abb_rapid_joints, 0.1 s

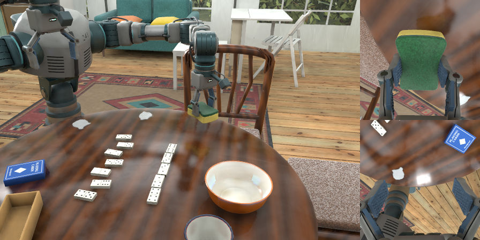R joints 127 45 -70 112 -60 115 -103, 411 -188 267, -1 0 -100, 0 -100 0, 96. L joints 109 35 -87 84 -88 95 -146, 608 187 62, 1 0 -100, -27 -96 -1, 52. Torso joints 157. Base. Camera 1132 -535 487, -58 67 -46, 75 66 0
T_ROB_R: MoveAbsJ [126.7,45.2,-70.0,112.5,-60.1,114.7,-103.1], vmax, fine, tool0;
T_ROB_R: g_MoveTo 96.0;
T_ROB_L: MoveAbsJ [108.9,35.2,-87.4,84.4,-88.3,94.5,-146.4], vmax, fine, tool0;
T_ROB_L: g_MoveTo 51.7;
Set_torso [157.3];
Set_base [0.0,0.0,0.0];

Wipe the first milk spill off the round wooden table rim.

T_ROB_R: MoveAbsJ [126.9,45.1,-70.0,112.4,-60.0,114.8,-103.1], vmax, fine, tool0;
T_ROB_L: MoveAbsJ [109.5,39.4,-88.3,96.1,-86.6,94.2,-148.3], vmax, fine, tool0;
T_ROB_L: g_MoveTo 49.9;
Set_torso [156.3];
Set_base [0.0,0.2,0.0];
